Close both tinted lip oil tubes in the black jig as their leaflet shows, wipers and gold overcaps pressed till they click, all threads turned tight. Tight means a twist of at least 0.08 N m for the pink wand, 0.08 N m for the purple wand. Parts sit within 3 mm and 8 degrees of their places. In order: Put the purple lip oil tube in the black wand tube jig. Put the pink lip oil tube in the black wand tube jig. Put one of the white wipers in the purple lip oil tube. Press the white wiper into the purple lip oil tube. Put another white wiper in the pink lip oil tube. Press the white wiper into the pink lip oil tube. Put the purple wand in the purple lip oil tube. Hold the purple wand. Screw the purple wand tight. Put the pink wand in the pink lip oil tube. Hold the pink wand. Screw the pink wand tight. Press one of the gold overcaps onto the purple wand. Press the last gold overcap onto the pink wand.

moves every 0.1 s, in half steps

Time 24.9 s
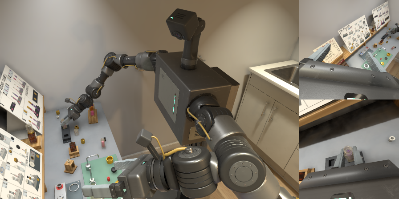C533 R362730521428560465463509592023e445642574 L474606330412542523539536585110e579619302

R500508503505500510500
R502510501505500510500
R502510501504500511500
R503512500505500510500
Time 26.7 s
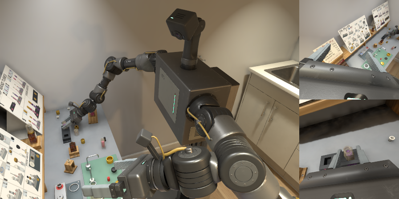C533 R363734521422554468462500593043e446648572 L474606330412542523539536585110e579619302

R504438498505492497500
R522420490511478491500
R547426479516464485500
R574454466517454483500
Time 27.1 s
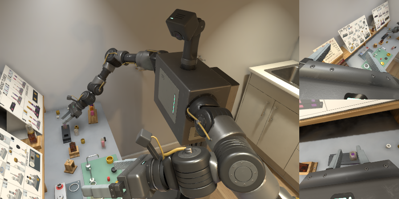C533 R366723520428559464453497588043e447635579 L474606330412542523539536585110e579619302

R595482457516450482500
R605500451513448485500
R605504451509446487500
R608504451505446488500
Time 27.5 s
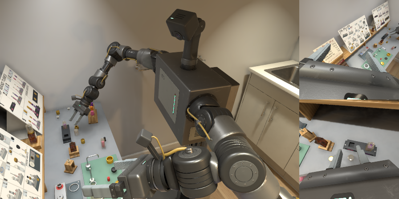C533 R385719511449570449426495567043e450628584 L474606330412542523539536585110e579619302

R610502452502446491500
R610500452498444493500
R611500450494444495500
R610504452490446497500
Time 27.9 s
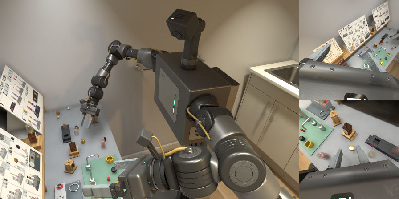C533 R409719500478572434405499531043e451627585 L475606330412542523539536585110e579619302

R608508453486446498500e503526497
R600512457484450500500e503528497
R587516464483458501500
R569516469486466501500
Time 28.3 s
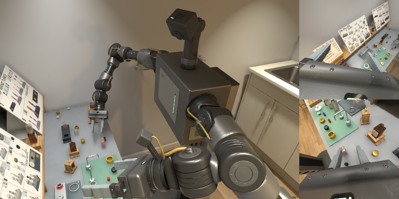C533 R427721492500566425400501501043e451632584 L474606330412542523539536585110e579619302

R549512479489476501500
R526506488493486499500
R511502496
hold
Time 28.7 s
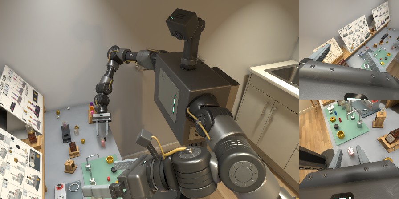C533 R435723489511561421401500486043e450634582 L474607330412542523539536585110e579619302

hold
hold
R499522489
R500542476
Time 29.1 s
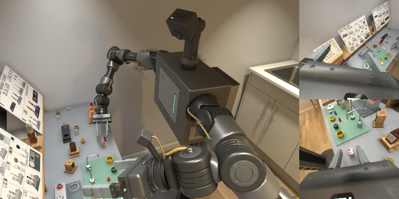C533 R435724488511560421401500487043e450635582 L475606330412542523539536585110e579619302

R502554473
R500550479
R500542487
R501528493499502502500
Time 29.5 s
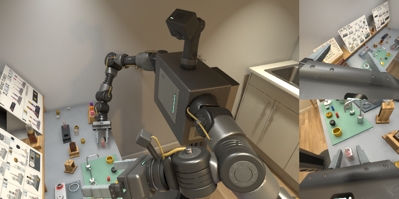C533 R435734483511560421401500486043e447642575 L474607330412542523539536585110e579619302

R503516497
hold
hold
R500498500500500500460
R500498500500500500460
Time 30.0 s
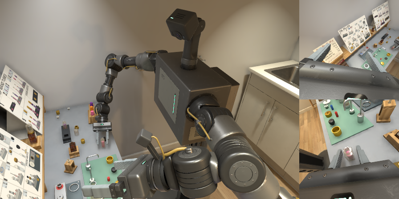C533 R436736483510560421401500487043e447644575 L474607330412542523539536585110e579619302

R500500500500500500460
R500500500500500500462
hold
hold
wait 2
